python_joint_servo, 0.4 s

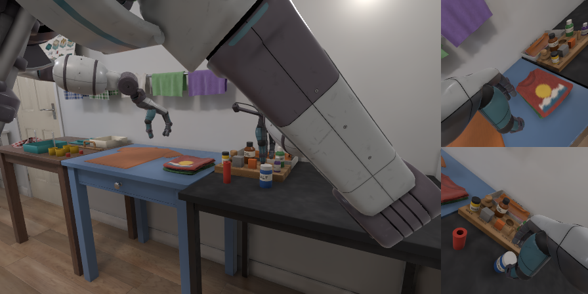R joints 58 31 -43 114 26 -86 37, 697 -72 899, 0 -1 -100, 98 22 0, 58, tips 22 19 153, 30 97 155, 6 97 155. L joints 88 84 -78 117 62 -48 34, 633 432 956, 0 0 -100, -99 15 0, 60, tips 22 -18 153, 30 -98 154, 6 -98 154. Torso joints 482. Base. Camera -110 -418 1120, 81 55 -21, 56 -83 -1
right.servo_j([1.018, 0.534, -0.747, 1.987, 0.457, -1.502, 0.654])
right.gripper.move(0.058)
right.move_thumb(0.022, 0.019, 0.153)
right.move_index(0.030, 0.097, 0.155)
right.move_middle(0.006, 0.097, 0.155)
left.servo_j([1.545, 1.462, -1.367, 2.042, 1.087, -0.832, 0.596])
left.gripper.move(0.060)
left.move_thumb(0.022, -0.018, 0.153)
left.move_index(0.030, -0.098, 0.154)
left.move_middle(0.006, -0.098, 0.154)
torso.move(0.482)
base.move(0.000, 0.000, 0.000)

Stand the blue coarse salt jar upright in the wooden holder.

right.servo_j([0.963, 0.540, -0.761, 1.957, 0.418, -1.431, 0.650])
right.move_thumb(0.022, 0.018, 0.153)
right.move_middle(0.006, 0.097, 0.154)
left.servo_j([1.545, 1.462, -1.367, 2.044, 1.085, -0.834, 0.597])
left.move_index(0.029, -0.099, 0.154)
